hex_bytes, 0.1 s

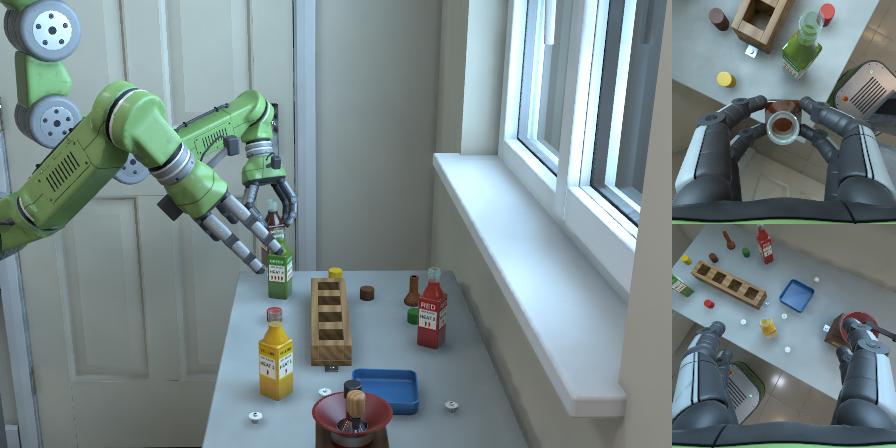R -133 416 1148, 53 78 32, 51 1 -86, 126, tips 18 -74 147, 18 74 147, -18 74 147, -18 -74 147. L -136 590 1733, 18 91 -36, -89 0 -45, 35, tips 18 24 145, 18 -26 146, -18 -26 146, -18 25 146. Base. Camera 719, 0 32 95, 100 -1 0

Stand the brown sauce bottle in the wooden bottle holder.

8008008008008008000008008008008008008008008008008008008008607AB7F381C7FF7B0D78800800800800800800800800800800800800800800800
